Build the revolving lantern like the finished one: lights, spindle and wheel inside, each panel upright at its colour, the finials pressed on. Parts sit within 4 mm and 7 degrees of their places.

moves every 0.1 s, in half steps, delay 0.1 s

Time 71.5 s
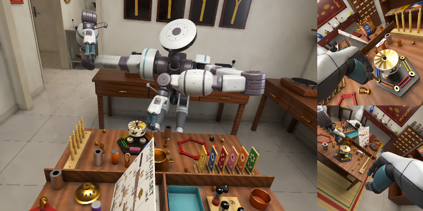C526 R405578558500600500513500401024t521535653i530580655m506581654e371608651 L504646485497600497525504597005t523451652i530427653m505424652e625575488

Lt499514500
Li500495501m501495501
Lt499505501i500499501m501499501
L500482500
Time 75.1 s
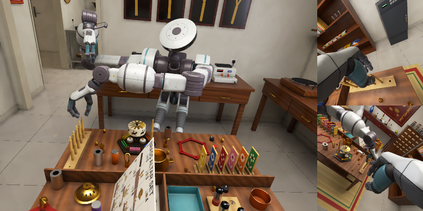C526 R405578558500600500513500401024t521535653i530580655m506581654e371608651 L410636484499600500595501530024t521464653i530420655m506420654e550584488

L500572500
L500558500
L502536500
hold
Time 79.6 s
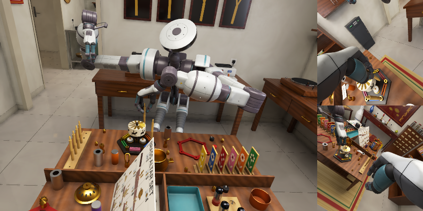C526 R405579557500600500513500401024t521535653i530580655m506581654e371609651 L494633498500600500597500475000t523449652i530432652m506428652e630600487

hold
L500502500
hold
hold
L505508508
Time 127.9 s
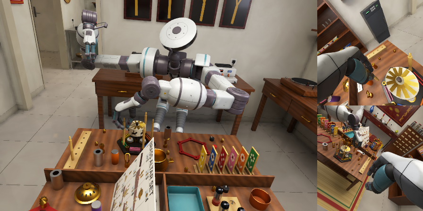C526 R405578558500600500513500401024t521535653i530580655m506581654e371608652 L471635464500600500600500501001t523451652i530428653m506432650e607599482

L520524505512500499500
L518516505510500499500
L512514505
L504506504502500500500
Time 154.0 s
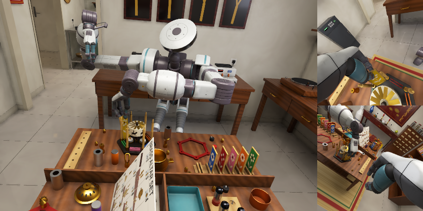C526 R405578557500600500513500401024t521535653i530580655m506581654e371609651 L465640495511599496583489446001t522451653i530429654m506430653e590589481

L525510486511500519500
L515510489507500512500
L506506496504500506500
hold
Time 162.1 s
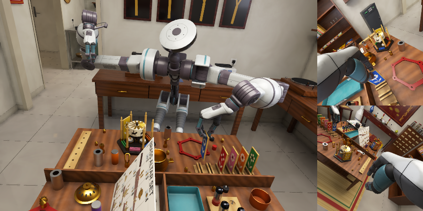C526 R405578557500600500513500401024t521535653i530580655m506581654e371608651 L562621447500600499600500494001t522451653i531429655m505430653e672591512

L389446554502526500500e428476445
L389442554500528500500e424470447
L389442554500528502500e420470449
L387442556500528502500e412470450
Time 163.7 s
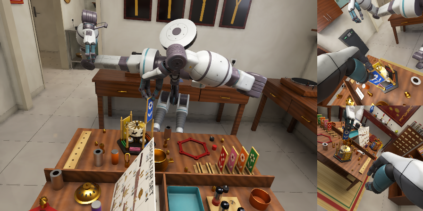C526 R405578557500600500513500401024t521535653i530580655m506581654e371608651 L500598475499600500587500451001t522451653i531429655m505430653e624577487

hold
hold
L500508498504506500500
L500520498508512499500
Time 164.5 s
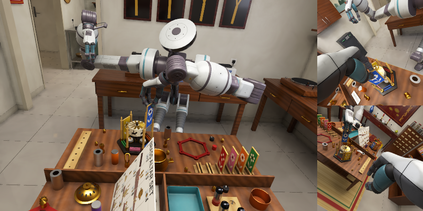C526 R405579557500600500513500401024t521535653i530580655m506581654e371608651 L502612474494600507584509446001t522451653i531429655m505430653e628589487

L531588482514500523500e553592514
L531586482514500525500e553594520
L527584484514500523500e544588521
L523578486513500519500e533574520
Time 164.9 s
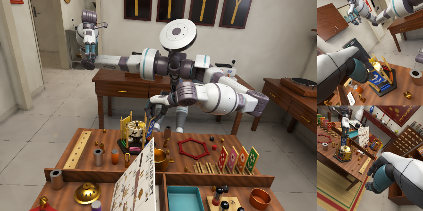C526 R405578557500600500513500401024t521535653i530580655m506581654e371609651 L508629471477596516580528448001t522451653i531429655m505430653e638607491

L515560489509500513500e521552515
L508540493505500508500e513530509
L502518498
hold
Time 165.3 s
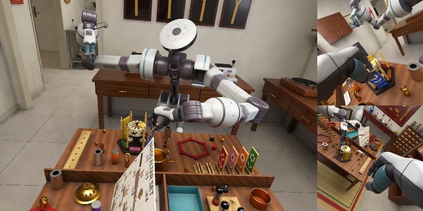C526 R405578557500600500513500401024t521535653i530580655m506581654e371609651 L510639470471593520578536449001t522451653i531429655m505430653e641615493

hold
hold
hold
L502508502500498500500
L504512502
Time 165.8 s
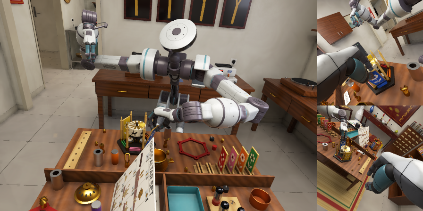C526 R405578557500600500513500401024t521535653i530580655m506581654e371609651 L510639470471594520578535449001t522451653i531429655m505430653e641615493

L506512498
L506504496
L494500502495500492500
L481496511491500483500
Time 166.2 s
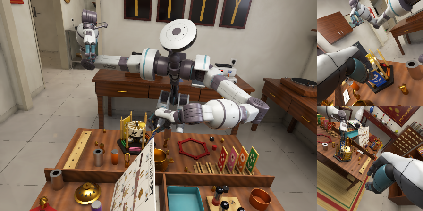C526 R405578557500600500513500401024t521535653i530580655m506581654e371609651 L511641469472594519579534449001t522451653i531429655m505430653e642615493

L467494520484500477500
L461498523482500473500
L462502525482500473500e452442477
L465506520484498475500
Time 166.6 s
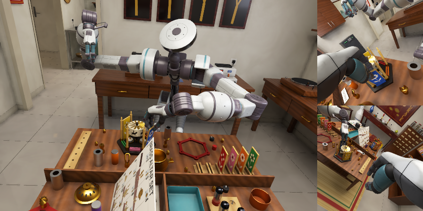C526 R405578558500600500513500401024t521535653i530580655m506581654e371608651 L504640473490599509584513447001t521451653i531429655m505430653e633605489

L475508516489498481500
L485506511493500488500
L494504504
hold
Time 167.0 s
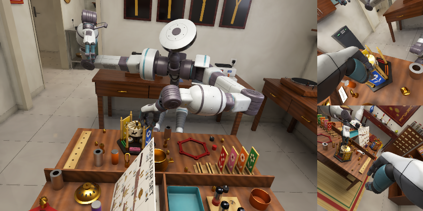C526 R405579557500600500513500401024t521535653i530580655m506581654e371608651 L501642475499600503585502447001t521451653i531429655m505430653e628600486

L500500500500500500500
hold
hold
Lt499502499i500497500m500497500
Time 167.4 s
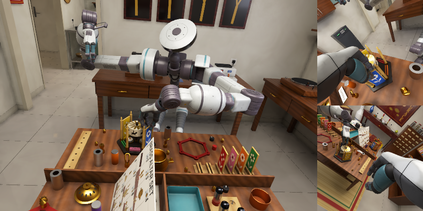C526 R405578557500600500513500401024t521535653i530580655m506581654e371609651 L501642475500600503584502447001t521451653i531429655m505430653e628600486

Lt500502499m501497500
Lt501502499i499497500m501497500
Lt501503500i499497500m501497500
Lt499506501i500497500m500497500
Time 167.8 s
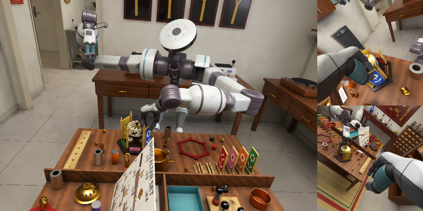C526 R405578557500600500513500401024t521535653i530580655m506581654e371609651 L501642475499600503585502447007t522454652i530425655m506427653e628600486

Lt497507500i500497500m499496500
Lm499496501
Lt498503500m500498501
hold
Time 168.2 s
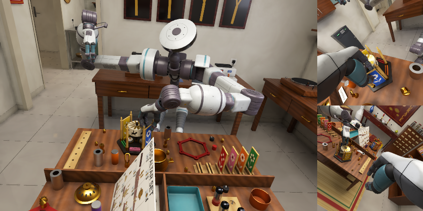C526 R405578557500600500513500401024t521535653i530580655m506581654e371609651 L501642475499600503585502447018t519460653i530423655m505422654e628600486

Lm500500501
hold
hold
L500476500t503501500i500499500
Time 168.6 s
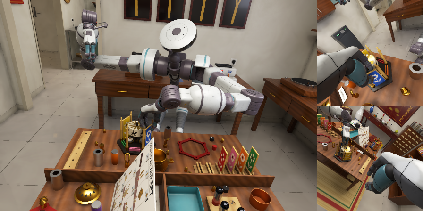C526 R405578558500600500513500401024t521535653i530580655m506581654e371609651 L501642475499600503585502447019t518461653i530422655m505422655e628600486

L502450498
L518436493500496500500e510464503
L539444485500492498500
L574462469500488498500
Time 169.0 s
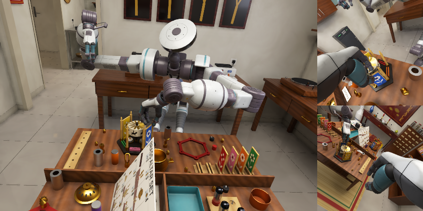C526 R405579558500600500513500401024t521535653i530580655m506581654e371609651 L504631474500600503586502449020t521462653i530422655m505422655e630595487

L601478457500484500500e588490534
L621492450500480500500e605496545
L625494448498476500500e606498551
L625498450498474498500e596504552
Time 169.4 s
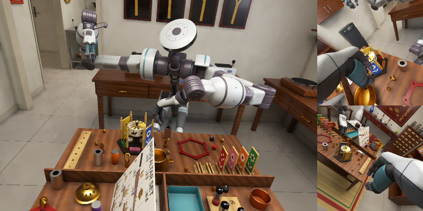C526 R405578557500600500513500401024t521535653i530580655m506581654e371609651 L527628465499600502592501461020t521462653i530422655m505422655e650594496

L623496448498472498500e592500556
L623496448500472498500e584500557
L623498448500472498500e580500559
L625498450498472498500e574502559
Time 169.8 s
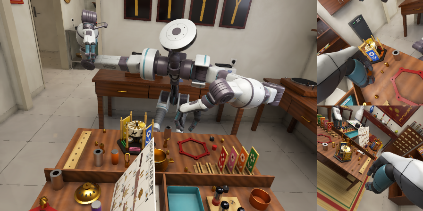C526 R405578558500600500513500401024t521535653i530580655m506581654e371609651 L553627455499600501598501480020t521462653i530422655m505422655e667594508

L625498450498472498500e568498560
L623496448498474498500e558498554
L619500450498478498500e549500549
L609510455498482498500e541504543
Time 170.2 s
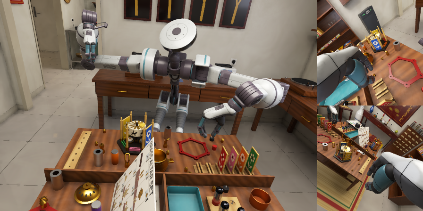C526 R405578558500600500513500401024t521535653i530580655m506581654e371609651 L578627445500600500600500498020t521462653i530422655m505422655e680594520

L594520462500486498500
L560534474500490498500
L531546486500494498500
L508532495
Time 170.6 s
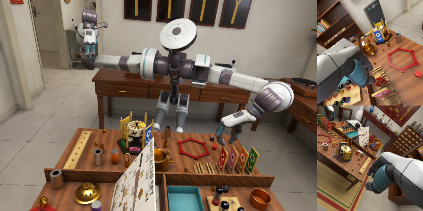C526 R405578558500600500513500401024t521535653i530580655m506581654e371608651 L592633440500600500600500506020t521462653i530422655m505422655e684597525

hold
hold
L500498500
hold
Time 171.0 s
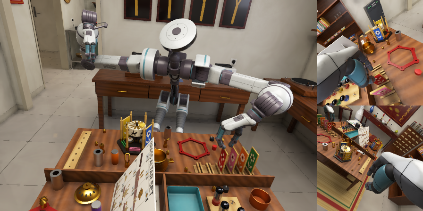C526 R405578558500600500513500401024t521535653i530580655m506581654e371608651 L593635440501600500600499506020t521462653i530422655m505422655e684597526

hold
hold
L500518500500498502500
L500538500
L502548500
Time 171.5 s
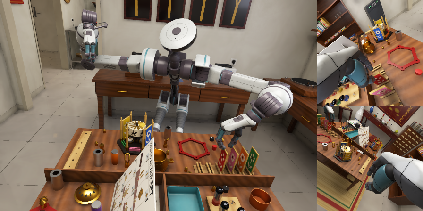C526 R405578558500600500513500401024t521535653i530580655m506581654e371608651 L593638439500600500600500507020t521462653i530422655m505422655e685598526

L500540500
L500524500
hold
hold
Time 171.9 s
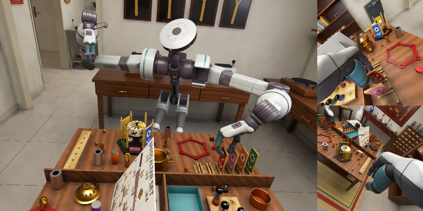C526 R405578557500600500513500401024t521535653i530580655m506581654e371608651 L593644439500600500600500507020t521462653i530422655m505422655e685600527

hold
Lt500497501i500503500m500503500
Lt500496500m500505498
Lt500495500i500504500m500505498
Lt501493499i500504499m500505498
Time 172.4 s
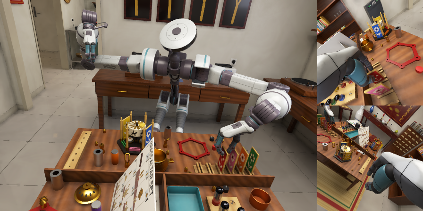C526 R405578557500600500513500401024t521535653i530580655m506581654e371608651 L593644439500600500600500507014t521459654i530424655m505426654e685600527

Lt501493499i500505499m500504499
Lt501493499i500505499m501504499
Lt501493499i500504499m501504499
Lt500493499i500505499m501504499
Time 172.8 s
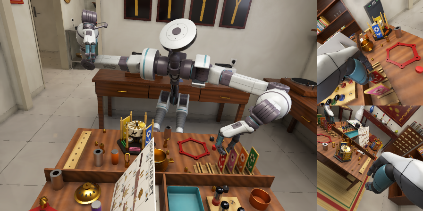C526 R405578557500600500513500401024t521535653i530580655m506581654e371608651 L593644439500600500600500507003t522453653i530429654m506430652e685600527

Lt500491498i500505499m500504499
Lt500489497m500505499
Lt500488496i500507497m499505498
Li500507498m500506497
L500498500t499487496e502492502
L500480500
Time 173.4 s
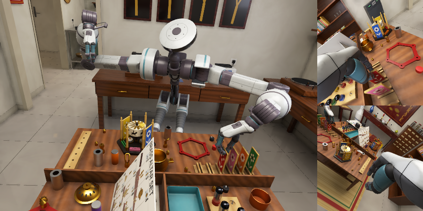C526 R405578558500600500513500401024t521535653i530580655m506581654e371608651 L593644439500600500600500507001t522452653i530430654m505431653e685600527

L498458500500498500500
L494424502500492500500
L487404509500486500500
L469386520500478500500e500460502
